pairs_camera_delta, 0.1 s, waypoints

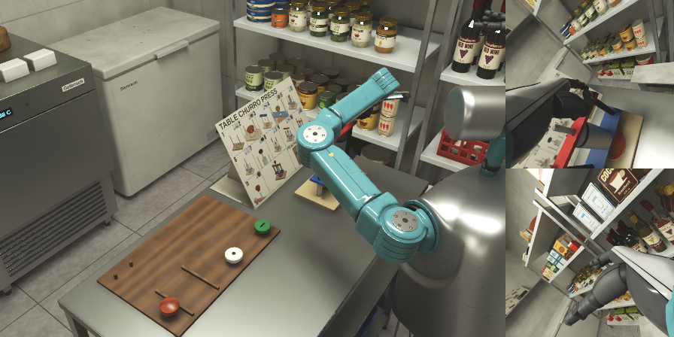R 652 -420 1326, -81 -37 46, 58 -46 67, 96, tips 15 -12 123, 21 106 124, 4 106 125. L 332 -134 1468, 0 80 60, 34 56 -76, 0, tips 33 -78 95, 29 -118 117, 6 -41 64. Base. Camera 991, 0 -81 -59

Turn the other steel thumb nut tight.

R: position x=+0 y=+0 z=-1 rotation rx=+0.0 ry=+0.0 rz=+0.2 | L: position x=+7 y=+5 z=-6 rotation rx=-0.7 ry=+0.2 rz=+0.1 thumb thumb_x=+0 thumb_y=+0 thumb_z=+0 index index_x=-1 index_y=+9 index_z=+4 middle middle_x=+0 middle_y=+0 middle_z=+1 | base forward=+0 left=+0 turn_left=+0.0
